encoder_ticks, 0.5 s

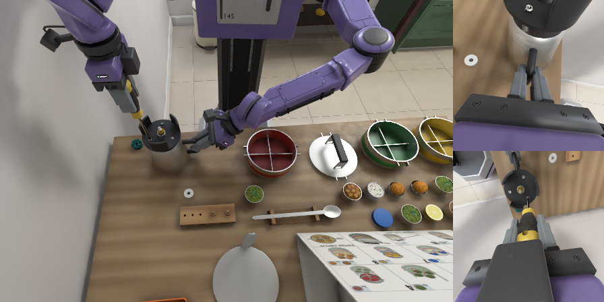R joints 146 31 35 79 -10 -103 -39, 551 -266 285, 0 1 -100, 100 8 0, 33. L joints 85 17 80 84 98 35 -36, 522 -150 62, 10 -76 -64, -99 -13 0, 14. Torso joints 702. Base. Camera 895 -59 674, -50 0 -87, -2 100 1
3708,2398,2448,2948,1938,875,1599,33,3016,2237,2956,3009,3165,2451,1634,14,702,0,0,2048

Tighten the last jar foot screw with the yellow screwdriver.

3783,2252,2242,2949,2100,977,2242,23,3015,2236,2957,3006,3168,2453,1632,0,702,0,0,2048
